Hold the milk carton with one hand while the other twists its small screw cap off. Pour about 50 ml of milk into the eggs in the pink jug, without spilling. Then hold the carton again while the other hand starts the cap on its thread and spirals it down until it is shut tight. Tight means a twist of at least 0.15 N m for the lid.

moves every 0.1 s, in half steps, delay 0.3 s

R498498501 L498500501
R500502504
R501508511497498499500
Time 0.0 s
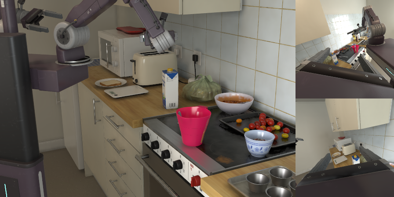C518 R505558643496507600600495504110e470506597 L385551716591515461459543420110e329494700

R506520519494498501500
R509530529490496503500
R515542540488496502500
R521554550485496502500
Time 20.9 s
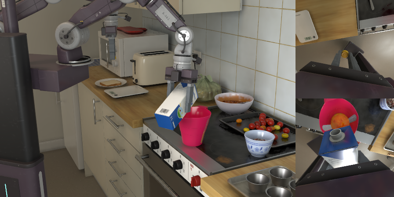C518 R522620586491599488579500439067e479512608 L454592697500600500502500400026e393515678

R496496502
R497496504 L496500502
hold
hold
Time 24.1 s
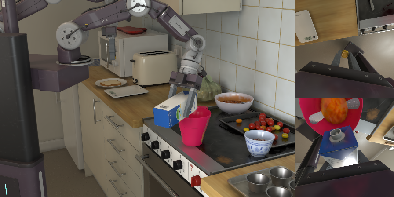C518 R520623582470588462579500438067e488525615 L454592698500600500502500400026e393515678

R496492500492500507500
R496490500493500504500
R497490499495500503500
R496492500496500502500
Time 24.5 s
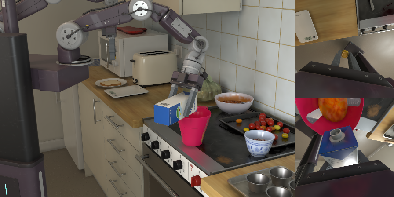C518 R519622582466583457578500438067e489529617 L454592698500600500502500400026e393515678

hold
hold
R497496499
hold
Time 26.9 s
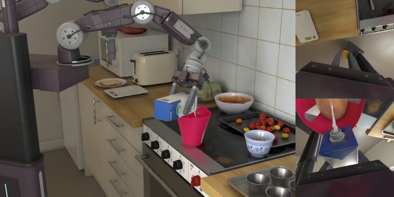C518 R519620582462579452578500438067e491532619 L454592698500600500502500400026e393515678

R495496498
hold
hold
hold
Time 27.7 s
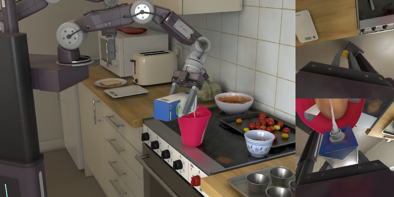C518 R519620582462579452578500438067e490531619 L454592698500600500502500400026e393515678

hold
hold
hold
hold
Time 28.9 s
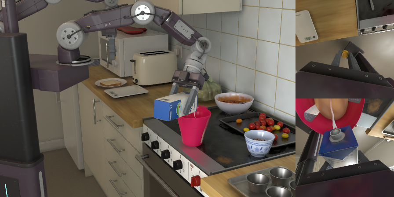C518 R519620582462579451578500438067e491532619 L454592698500600500502500400026e393515678

R498512501519500485500 L496498497
R499508503519500485500
R496502502511500491500
R496498502503500496500
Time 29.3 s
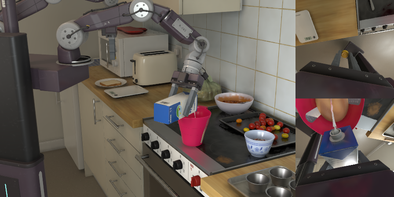C518 R519622582468585459579500438067e489527616 L454592698500600500502500400026e393515678

hold
R498496501500500500500
hold
hold
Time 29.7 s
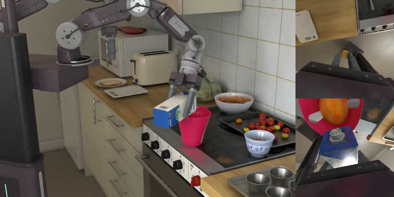C518 R519623582471588463579500438067e487524615 L454592697500600500502500400026e393515678

hold
hold
hold
hold
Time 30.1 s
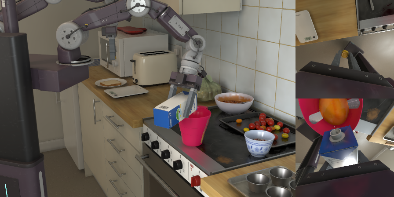C518 R519623582471588463579500438067e488525615 L454592698500600500502500400026e393515678

hold
hold
hold
hold
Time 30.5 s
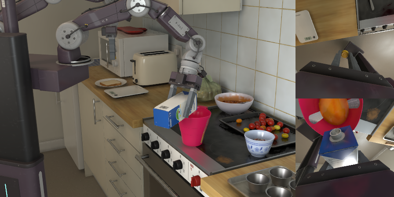C518 R519623582471588463579500438067e488525615 L454592698500600500502500400026e393515678

hold
hold
hold
hold
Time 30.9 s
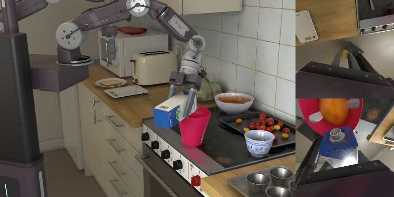C518 R519623582471588463579500438067e488525615 L454592698500600500502500400026e393515678

hold
hold
hold
hold
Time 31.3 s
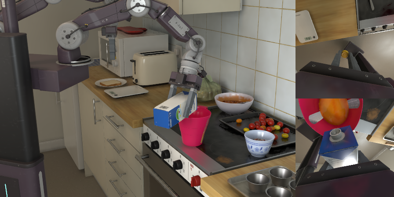C518 R519623582471588463579500438067e488525615 L454592698500600500502500400026e393515678

hold
hold
hold
hold
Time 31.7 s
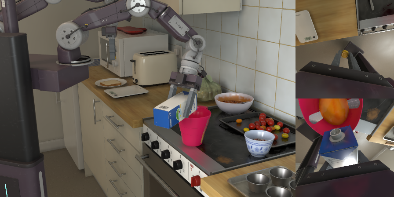C518 R519623582471588463579500438067e488525615 L454592698500600500502500400026e393515678

hold
hold
hold
hold
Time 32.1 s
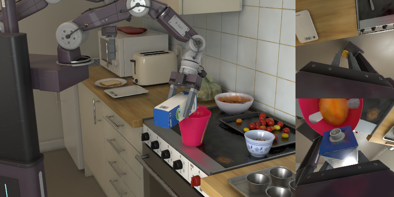C518 R519623582471588463579500438067e488525615 L454592698500600500502500400026e393515678

hold
hold
hold
hold
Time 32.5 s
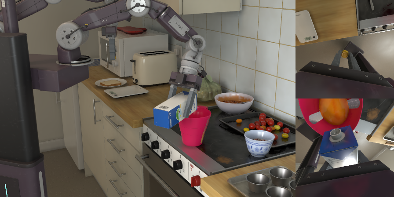C518 R519623582471588463579500438067e488525615 L454592698500600500502500400026e393515678

hold
hold
hold
hold
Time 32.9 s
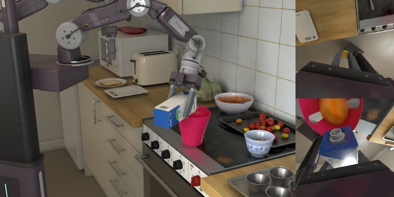C518 R519623582471588463579500438067e488525615 L454592698500600500502500400026e393515678

R498494501504500498500
R499494503506500494500
R499492503511500491500
R498490505516500487500
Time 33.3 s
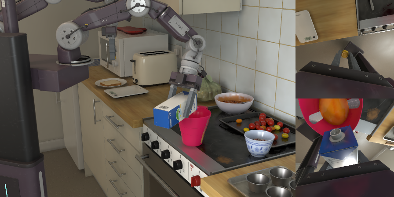C518 R520623582472589464579500438067e487524614 L454592698500600500502500400026e393515678

R501486511521500484500
R502480515524498482500
R499472528526496481500
R496466543526494481500
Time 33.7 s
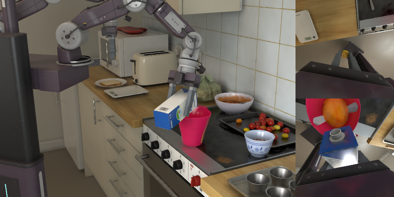C518 R520622584480595475579500438067e484518611 L454592698500600500502500400026e393515678

R492456559524490485500
R486450574522486486500
R482448588523482487500
R477448595524480489500
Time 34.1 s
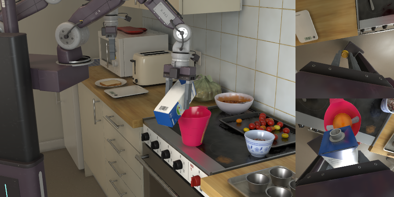C518 R520615592495600493582500442067e475506610 L454592697500600500502500400026e393515678

R474448597524480489500
R472450598526480490500
R469456597526480490500
R465460595527480492500
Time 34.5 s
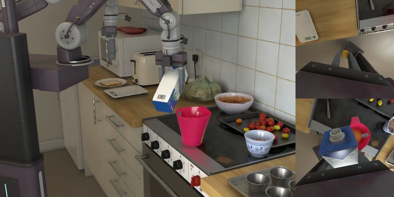C518 R516605611505599510589500454067e465495615 L454592698500600500502500400026e393515678

R461464595526480493500
R459470596526480493500
R456476595528480493500
R454482590529478495500
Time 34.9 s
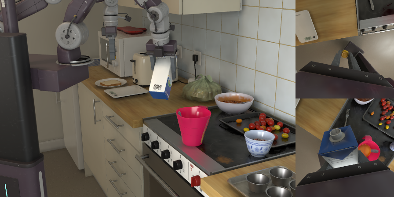C518 R509597632510595529594500467067e455489619 L454592698500600500502500400026e393515678

R450490587528478496500
R447496586528480496500
R444504586529480498500
R442510585529478498500
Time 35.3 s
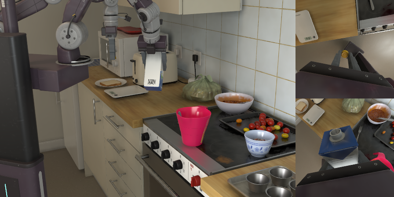C518 R500594651508587549598501482067e452487621 L454592698500600500502500400026e393515678

R436518583529478498500
R434526582528478501500
R432536579526478502500
R429542574524478503500
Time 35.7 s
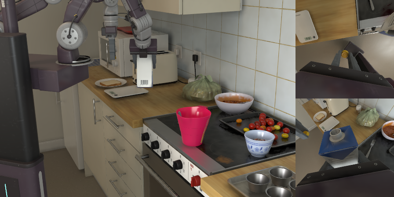C518 R489597669502575566600500497067e457489624 L454592698500600500502500400026e393515678

R429548569522478502500
R428552565517478502500 L496500500
R428556560513480502500 L496504500
R430558555511480503500 L496508500
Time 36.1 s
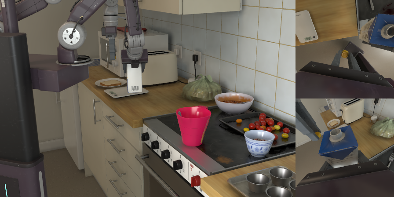C518 R475606685490562578599500513067e472501630 L454592698500600500502500400026e393515678

R432560551506480503500 L495514498
R437558544504482503500 L496520497
R444554535502484495500 L508514493497498495500
R455538527501490497500 L496520497
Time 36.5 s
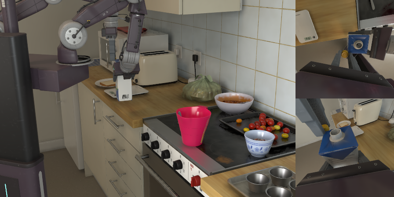C518 R461619697476554581596503527066e482518643 L452595698498600501501501400026e394516678

R468524517500492500500 L495514498
R480512509 L496506497
hold
hold
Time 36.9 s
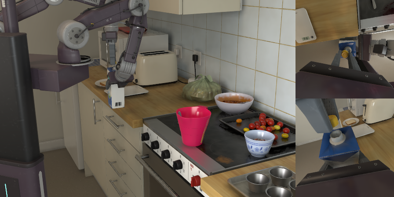C518 R452628703470554578593500536067e483529655 L454599698500600500502500400026e394517678

R497496499
hold
L497500499
L497506495
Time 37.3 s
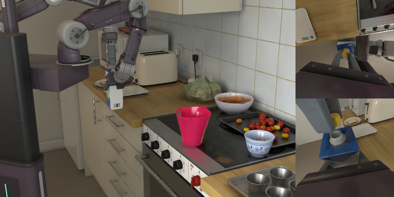C518 R451629704469554578593500536067e482530656 L454599698500600500502500400026e394517678

L496510493
L496514493
L497514495
L498512496
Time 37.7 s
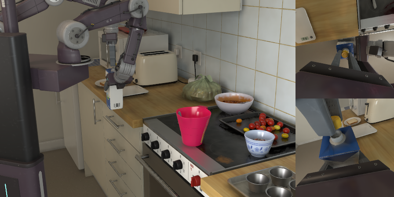C518 R451629704469554578593500536067e482530656 L454600697500600500502500400026e394517678

L497510499
L497508499
L496506497500502500500
L497502495499508498500
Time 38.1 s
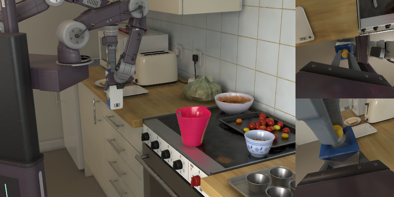C518 R451629704469554578593500536067e482530656 L454603697500600500502500400026e395518678

L497502495497518499500
L497502495497534499500
L498502496497550499500
L498502496497570499500
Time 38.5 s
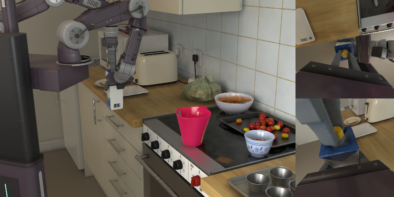C518 R451629704469554578593501536067e482530656 L454604697500600501496501400026e395518678

L497502495497588499500
L497502495496600497500
L497502495496604497500
R496496500 L497502495497606499500
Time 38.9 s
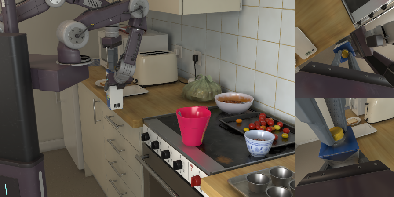C518 R452629704470554579593500536067e483530656 L454604697499600501449501414026e395519678

L497504495497608499500
L497504495499608498500
L497502495499608498500
L497502495498608496500
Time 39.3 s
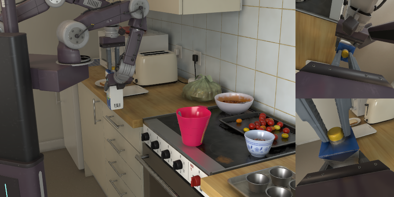C518 R451629704470554579593499536067e483530655 L454604697499600500403499475026e395519678

L497502495496608497500
R496494500498500505500 L497502495496608497500
L498502496496610497500
L498502496498610496500
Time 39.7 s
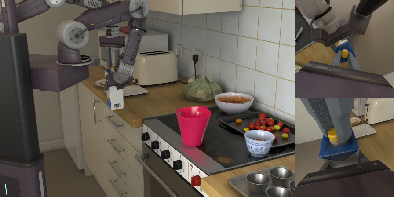C518 R451629703471554579593497536067e483530656 L454604697499600501414498551026e396519678

L497502495496608497500
R498494501 L495502496496608497500
L495502496496608497500
L495500496496608500500
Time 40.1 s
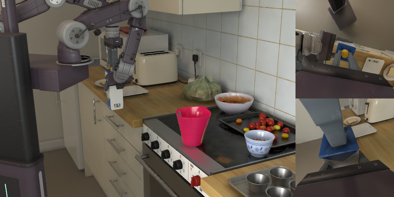C518 R451629703470555578593499536067e482529656 L454605697499600502477498597026e396519678

L494500497496608500500
L494500497497608499500
L494500497497606499500
L495500498498596501500
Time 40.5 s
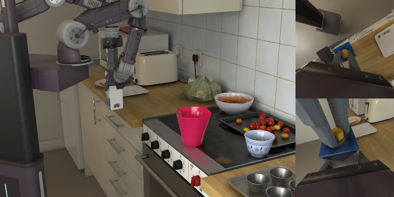C518 R451629704470555578593500536067e482529656 L454605697500600501553499585026e395519678

L495500498500584500500
L495500498499568498500
L495500498499554498500
L496500500499540498500
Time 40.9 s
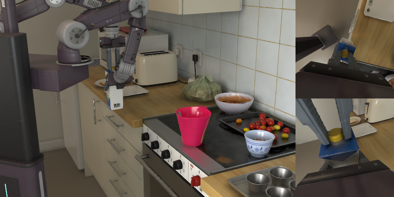C518 R451629704470555578593499536067e482529656 L454605697499600501596500530026e395519678

L497500499499528498500
L497500499499516498500
hold
hold
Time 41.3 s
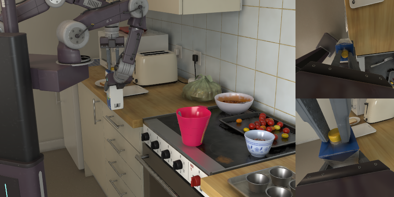C518 R452629704471555578593499535067e482529656 L454605697499600500600501500026e396519678

L497498499499502498518
hold
hold
hold
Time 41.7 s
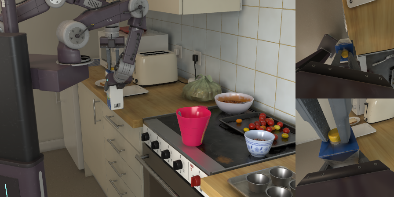C518 R452629704471555578594499535067e482529656 L454605697499600500600501498026e396519678

hold
L496492497
L495486498
L492478498498498496500
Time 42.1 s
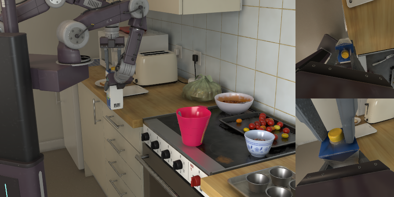C518 R452629704469554579593500536067e483530656 L454605697499600500600501497044e396519678

L492474498495496496500
R503498501 L486470496492492493500
R514498504 L482468496487488493500
R530498509500502500500 L477468496483486489500
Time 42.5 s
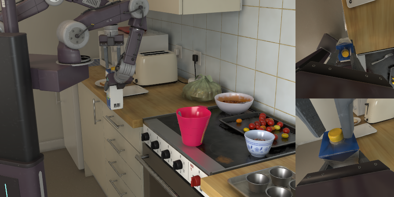C518 R451629704469554578593500536067e482530656 L453601697502600498600498498044e394516678

R543498513499504498500 L472474495481482486500
R558498518499506498500 L468478495478480485500
R570498523499506498500 L468478495475478484500
R580500524498506496500 L468478495475478484500
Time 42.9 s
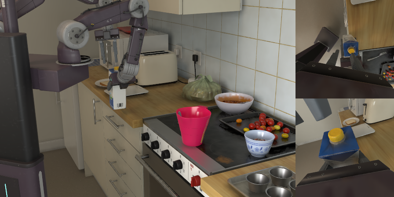C518 R458629706470554579594501535067e483529655 L449595696511599488599491510044e386507681

R585500526498508496500 L468480495475480484500
R587500525499508498500 L468480495475480484500
R587500525497508499500 L469480497474478482500
R587500525496508497500 L469478497474478482500
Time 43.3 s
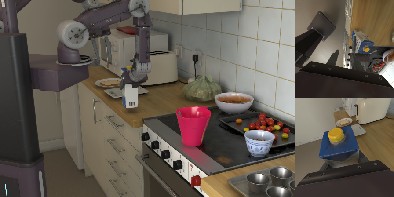C518 R475630712473555579595500532067e483529653 L443591695526593473594482528044e376499684

R586498528498510496500 L468478495473480485500
R586498528499510498500 L467478498473480485500
R585500526499508498500 L467478498475478484500
R583502525498508496500 L469478497475478484500
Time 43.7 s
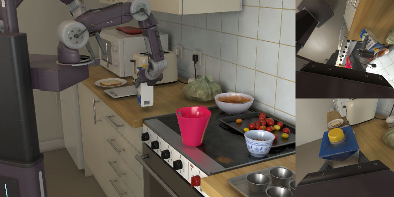C518 R494631718477557579596501527067e485533653 L437587694543582462585477547044e367494686

R576504522498508496500 L470480499475480484500
R563508518499508498500 L472480499478482485500
R552512515 L477482499482484487500
R535516510501504497500 L481486499486488492500
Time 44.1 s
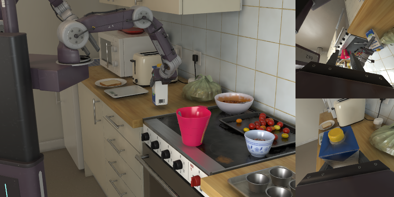C518 R512632724481559579597501523067e487542653 L431582694559568457573477564044e360492689

R522516506 L485490497490492494500
R508514502 L489494497494496494500
R500512500 L492496498496498497500
R497508499
